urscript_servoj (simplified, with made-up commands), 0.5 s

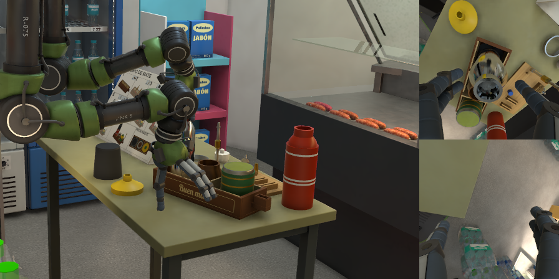R joints -17 -11 110 13 -107 59, 396 -149 116, 32 -27 -91, 71 -57 41, 126, tips 0 -75 146, 12 74 147, -12 74 147. L joints -9 -9 121 -36 -94 -122, 426 230 207, -1 0 -100, 54 84 0, 84, tips 0 51 145, 12 -50 147, -12 -50 147. Torso joints 768. Base. Camera 250 -1534 666, 14 95 -28, 99 -13 5
right: servoj([-0.2999, -0.1959, 1.9185, 0.2301, -1.8760, 1.0319])
right: rq_move(0)
right: set_thumb([0.000, -0.075, 0.146])
right: set_index([0.012, 0.074, 0.147])
right: set_middle([-0.012, 0.074, 0.147])
left: servoj([-0.1604, -0.1500, 2.1180, -0.6286, -1.6336, -2.1331])
left: rq_move(86)
left: set_thumb([0.000, 0.051, 0.145])
left: set_index([0.012, -0.050, 0.147])
left: set_middle([-0.012, -0.050, 0.147])
set_torso([0.768])
set_base([0.000, 0.000, 0.0000])

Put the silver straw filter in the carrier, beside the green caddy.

left: servoj([-0.1584, -0.1094, 2.2061, -0.6368, -1.7380, -2.2125])
left: rq_move(84)
left: set_index([0.012, -0.049, 0.147])
set_base([0.000, 0.000, -0.0004])
